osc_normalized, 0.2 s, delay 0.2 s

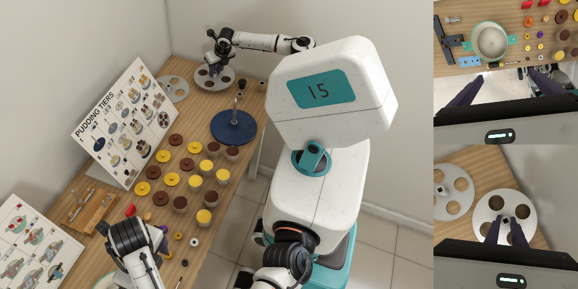R 574 -571 59, 28 -20 -94, -58 -81 0, 26. L 346 379 262, 0 0 -100, 0 -100 0, 128. Base. Camera 110 541 1123, 22 -55 -80, -92 -38 1

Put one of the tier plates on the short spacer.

[-0.070, 0.090, 0.252, 0.000, 0.000, 0.000, 0.98, 0.000, 0.000, 0.000, 0.000, 0.000, 0.000, -1.00, 0.000, 0.000, 0.000]
